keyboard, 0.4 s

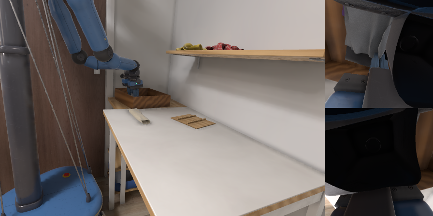R -161 281 1313, 11 99 9, 82 -14 56, 4. L -218 282 1411, 12 99 8, -81 15 -57, 7. Base. Camera 336, 2 25 97, 100 -8 0

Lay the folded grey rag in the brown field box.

R> a1 r2 s1 z14 L> a2 r1 z11
